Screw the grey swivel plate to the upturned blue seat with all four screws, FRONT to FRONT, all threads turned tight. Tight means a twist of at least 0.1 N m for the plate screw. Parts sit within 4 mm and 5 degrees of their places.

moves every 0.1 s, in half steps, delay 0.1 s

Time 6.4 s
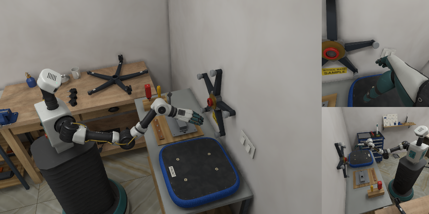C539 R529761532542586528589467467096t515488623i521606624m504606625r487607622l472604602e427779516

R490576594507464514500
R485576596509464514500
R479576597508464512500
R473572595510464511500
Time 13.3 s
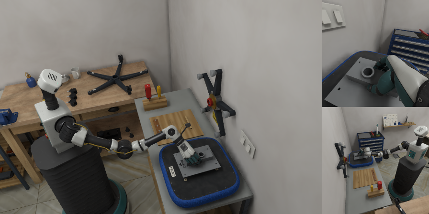C539 R533802492555583505526488404048t515513625i521576625m504576626r488575622l472576609e422790506

R494504496
hold
R494486501500500500500
hold
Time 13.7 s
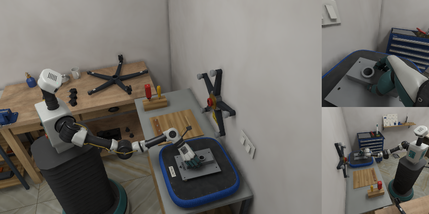C539 R534805490556583503524487404048t515513625i521576625m504576626r487575622l472575609e422791506

hold
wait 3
R492486502
Rt504543486l501498500
hold
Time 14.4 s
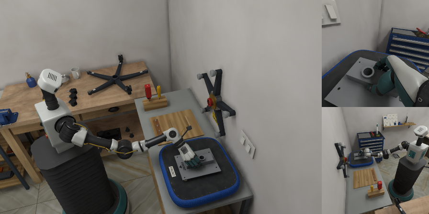C539 R534805490556583503524488404048t515513625i521576625m504576626r487575622l472575609e422790506

hold
R497496499503498501500
R499504498
R498504496503498501500
R495498498
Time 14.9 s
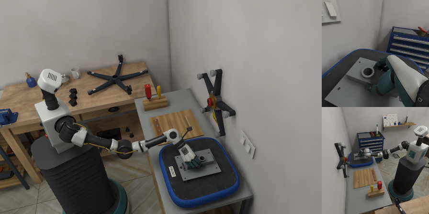C539 R534807490555583505525489404048t515513625i521576625m504576626r487575622l472575609e422790506

R494492501
hold
hold
hold
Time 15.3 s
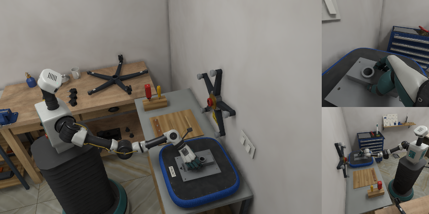C539 R534808490555583505525489404048t515513625i521576625m504576626r487575622l472575609e422790506

hold
R493488499
R493490499
R493492499
R494492501
R494494501
R494494501
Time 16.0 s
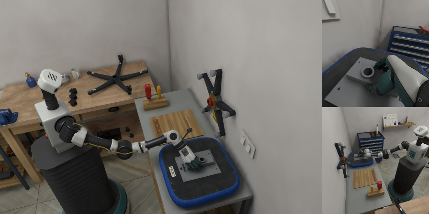C539 R534809490555583505525489404048t515513625i521576625m504576626r487575622l472575609e422791506

hold
hold
R496488500500498500500
R496482500
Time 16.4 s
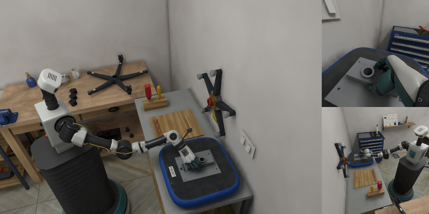C539 R534809490555583505525489404048t515513625i521576625m504576626r487575622l472575609e422791506

hold
R494480501
hold
hold
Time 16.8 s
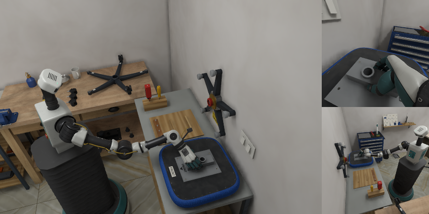C539 R535809490555583506526489404048t515513625i521576625m504576626r487575622l472575609e422791506

hold
hold
R494490501
R494490501
R494492501
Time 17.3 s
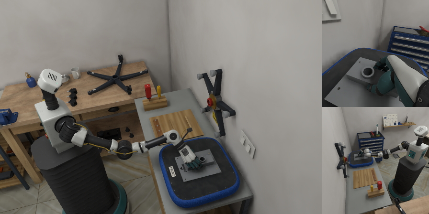C539 R534809490555583506526489404048t515513625i521576625m504576626r487575622l472575609e422791506

R494492501
R494494501
R494494501
Rt503543486i499477495m500487496r501494499l502499500
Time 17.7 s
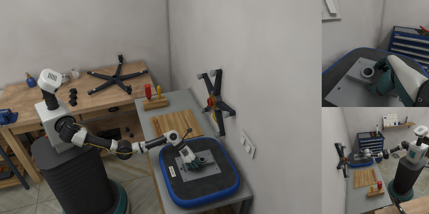C539 R535809490555583506526489404048t515513625i521576625m504576626r487575622l472575609e422791506

hold
hold
R494490501
Rm501487496l499500500
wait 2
R496496500t501527495i500486498m500492498r500496499
R496498500t500505500i500498500m500499500r500499500
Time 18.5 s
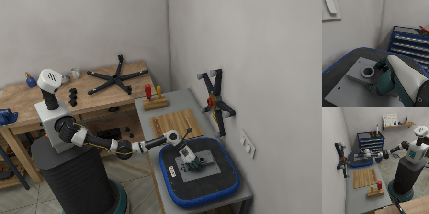C539 R534809490555583506526489404048t515513625i521576626m504576626r488575622l473576609e422791506

Rt500498500i500502500m500502500r500502500l500502500
Rt500497500i500504500m500504500r500504500l501504500
Rt500493499i500508500m500508500r500508500l500508500
R496500500t500484498i500518499m500518499r500517500l500514499
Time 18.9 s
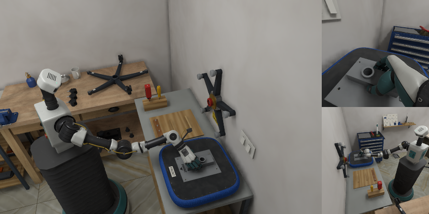C539 R534809490555583506526489404055t515510625i521580626m504579626r487578622l473579609e422790506

Rt500488499i500513499m500514499l500512498
Rt500495500
Rt500501501m500501500l500504498
Rt500502501
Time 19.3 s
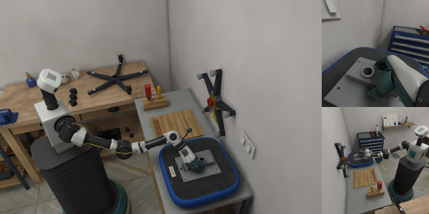C539 R534810490555583506526489404082t515497624i521594625m504594625r487594622l474590609e422791506

R494490501
R488476499t500501500
R482456500
R479438499
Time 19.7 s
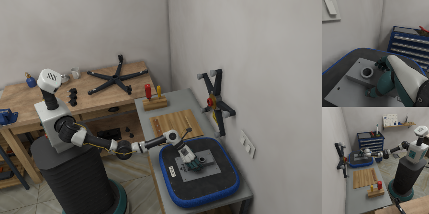C539 R533807490555583506526489404080t515499624i521594625m504594625r487594622l474592608e422791505

R479434499
R486444498
R491462500
hold
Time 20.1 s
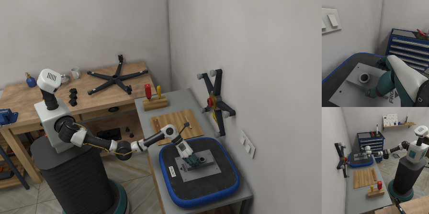C539 R530796490555583506526489404080t515499624i521594625m504594625r487594622l474592608e422790503

R496492500
hold
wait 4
R498496501
hold
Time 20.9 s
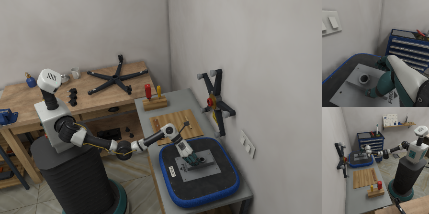C539 R530795489555583506526489404080t515499624i521594625m504594625r487594622l474592608e422790503

hold
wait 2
Rt500498500i501502501m501502500r500496500l499503499
Rt500494500i502506501m501505501r500476495l500489502
Rt500491499i502506500m502509500r501453475l504460495
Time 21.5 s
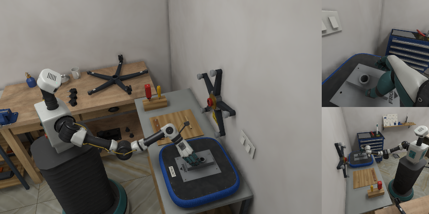C539 R530795490555583506526489404082t515498624i521596625m504595625r487591622l473592608e423789503

Rt500491499i502508499m502510500r503454452l506446470
Rr505474457l505464452
Rr502493472l503490463
Rl500502482
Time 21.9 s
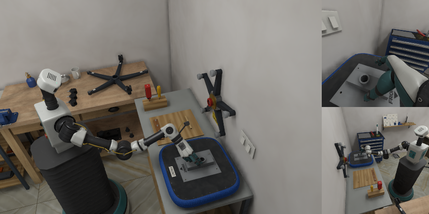C539 R530795490555583506526489404096t515488623i524605624m506605625r490540574l478537570e423789503

Rr500500495l501501494
hold
hold
hold
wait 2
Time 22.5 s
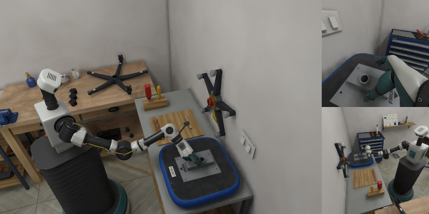C539 R530795490555583506526489404096t515488623i524605624m506606625r490540567l479539560e423789503

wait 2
R486486516499496503500t500513501i500488501m500492500
R472476534499488507500t500517501i500485501m500488500
R455478562497480512500t500514501i500487500m500488500
R438490583495474518500t500513500i500489500m500488500
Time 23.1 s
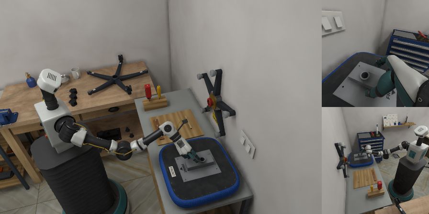C539 R527793494552585508532490406077t515502624i524592625m506596625r490540567l479539560e422790504

R431504596495470522500t500514500i500488500m500488500
R430510599495468522500t500513500i500488500m500488500
R428518600493466521500t500511500i500488500m500488500
R430522599491468522500t500509500i500488500m500488500
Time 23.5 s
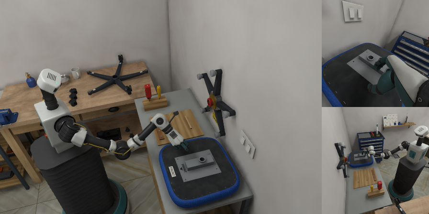C539 R513794514536592514552492415048t515517624i524578625m506581626r490540567l479539560e418797510

R430524599490468520500t500509500i500488500m500488500
R430526599489468519500t500508500i500495500m500489500
R430532599487468520500t500503500i500496500m500494500
R431534596487470520500i500499500m500499500
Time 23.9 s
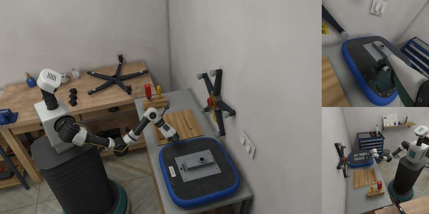C539 R498801534520597513571495430024t515527625i524566625m506567626r490540567l479539560e411803522

R433538595486470516500t500505499i500495499m500497499r500501499l500501499
R435542594487470515500t500501500i500499500m500499500
R438550588486472513500t500505499i500497500m500496499l500500499
R443556579487476511500t500499500i500501500m500500501l500499500
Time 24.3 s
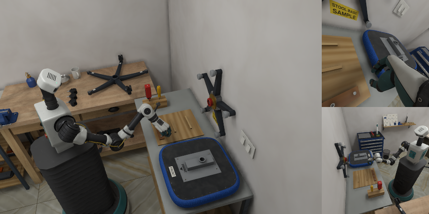C539 R484810554506600506585498447019t515530624i524563625m506564625r490541566l479539559e401807537

R460552555490484507500i500501500m500501500
R476540529495490504500m500501500
R491520509499496503500
hold
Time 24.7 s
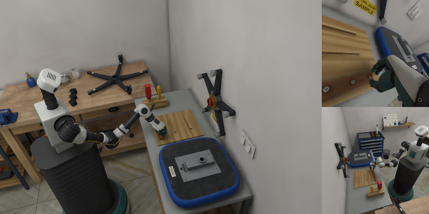C539 R477820564501600500590499457020t515529624i524564625m506564625r490541566l479539559e391810544

R498498501
hold
hold
R496498502
R496502502
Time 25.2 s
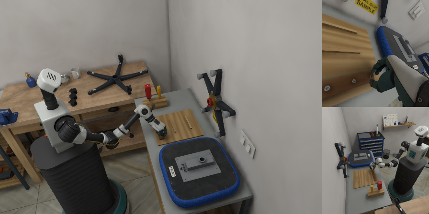C539 R477821564500600500590500457020t515529624i524564625m506564625r490541566l479539559e391811544

R499506503
R498508501
R498508501
R498508501
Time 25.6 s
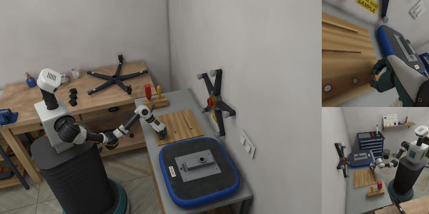C539 R477823564500600500590500457020t515529624i524564625m506564625r490541566l479539559e390811544

R498506501
R497506499
R496506500
R496508500
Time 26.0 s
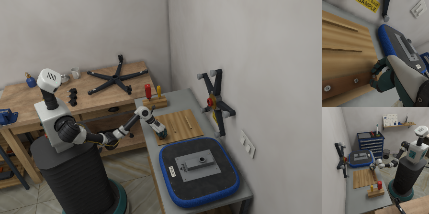C539 R477825564500600500590500457020t515529624i524564625m506564625r490541566l479539559e390812544

R496506502
R498496501t500501500
hold
hold
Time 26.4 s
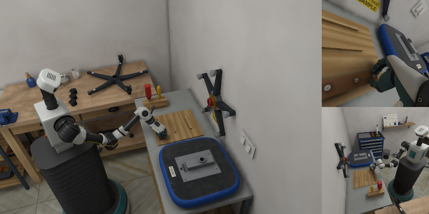C539 R477825564500600500590500457020t515529624i524564625m506564625r490541566l479539559e389812543

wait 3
R496496497t500503500i500497500m500497500
Rt500504500i500495500m500495500
R496498497t500504500i500495500m500495500
Rt500504500i500495500m500495500
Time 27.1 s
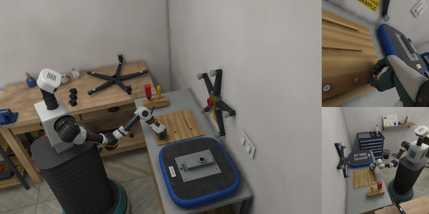C539 R477825564500600500590500457015t515532624i524561625m506562625r490541566l479539559e389812543

Rt500504500i500495500m500495500
Rt500504500i500494500m500495500
Rt500504500i500494500m500495500
Rt500501500i500497500m500499500
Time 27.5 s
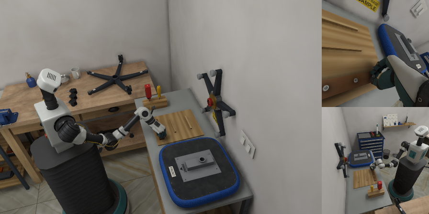C539 R477825564500600500590500457005t515536624i524556626m506556626r490541566l479539559e389812543

Rt500504499i499498499m500499499r500500499l500501499
Rt500505498r500500497l500501498
Rl500500498
Ri499498499r499500497l500500497
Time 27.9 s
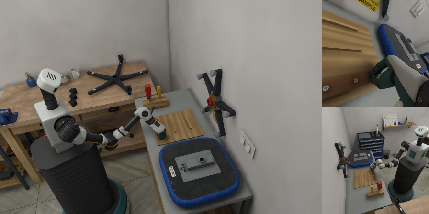C539 R477825564500600500590500457003t515537624i524555626m506555625r491541564l479539558e389812543

hold
hold
R496482502
R499464498
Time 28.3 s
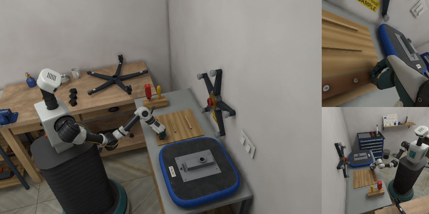C539 R477825564500600500590500457003t515537624i524555626m506555625r490540561l478539556e389812543

R505446482
R513440458t501503499m500498499r500501499l501501499
R526440425
R535444398
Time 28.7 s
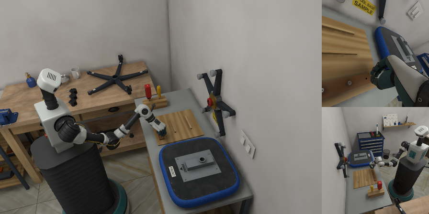C539 R478817560500600500590500457003t515537624i524555626m506555625r490541561l478540555e394810542

R540450382
R541456378
R541464378
R541468378
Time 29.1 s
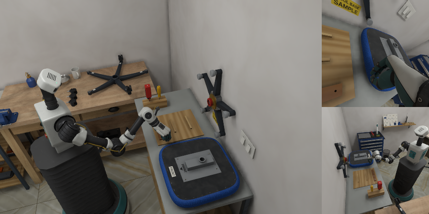C539 R487807537500600500590500457003t515537624i524555626m506555625r490541561l479540555e406808524

R541472380
R542474377
R541480375
R541482375
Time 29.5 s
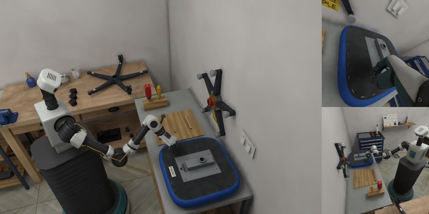C539 R496802511500600500590500457003t515537624i524555626m506555625r490541561l479540555e414802498

R542488377
R542492377
R541502380
R538512386
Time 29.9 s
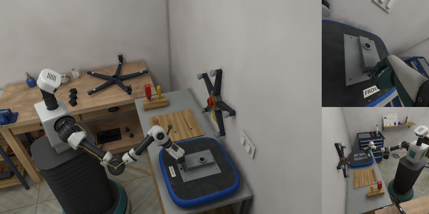C539 R505800484499600500590501457003t515537624i524555626m506555625r490541561l479540555e415791476

R526524416
R514528451
R505520482497500499500
R500506496
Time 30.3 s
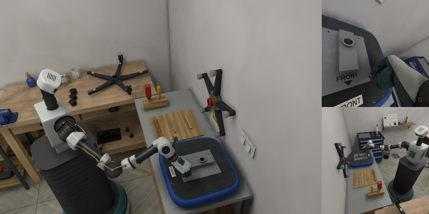C539 R512805466500600501590501457003t515537624i524555626m506555625r490541561l479540555e414785468

hold
R496496502
hold
hold
R498502501
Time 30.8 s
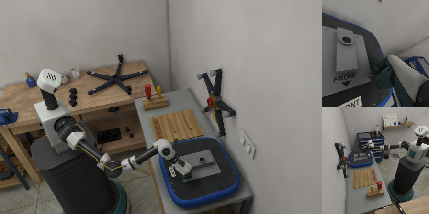C539 R512806465500600500590500457003t515537624i524555626m506555625r490541561l479540555e414786468

R502508499
R500510500
R497506499
R496502500t499503499
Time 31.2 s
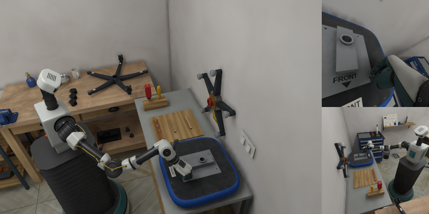C539 R513808465500600500590500457003t515537624i524555626m506555625r490541561l479540555e414786469

hold
hold
hold
R497498499
